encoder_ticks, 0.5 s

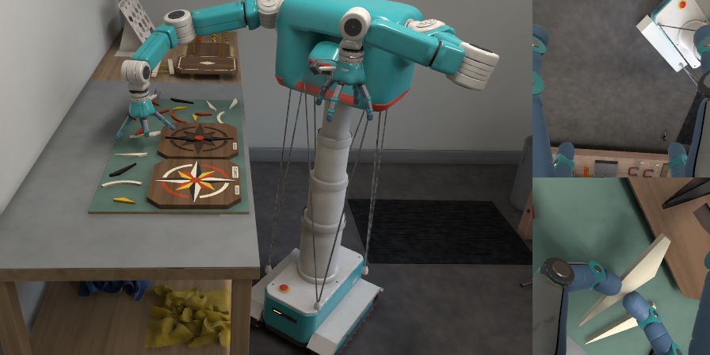R joints 54 62 -63 73 86 -79 -36, 495 -433 50, -7 4 -100, 57 82 -1, 7, tips 0 -9 112, 90 0 114, 0 11 112, -91 0 113. L joints 79 58 -54 113 -81 103 -18, 405 207 293, 0 0 -100, 0 -100 0, 126, tips 0 73 123, 73 0 123, 0 -73 123, -73 0 123. Torso joints 537. Base. Camera 1548 732 793, -73 -47 -50, -57 82 5
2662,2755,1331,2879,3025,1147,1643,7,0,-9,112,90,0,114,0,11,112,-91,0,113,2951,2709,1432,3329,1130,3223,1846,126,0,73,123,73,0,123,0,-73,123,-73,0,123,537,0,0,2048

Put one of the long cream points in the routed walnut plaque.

2611,2830,1324,3146,2997,1176,2026,0,0,-7,109,90,0,114,0,6,109,-91,0,113,2951,2709,1432,3329,1129,3223,1846,126,0,73,123,73,0,123,0,-73,123,-73,0,123,538,0,0,2048
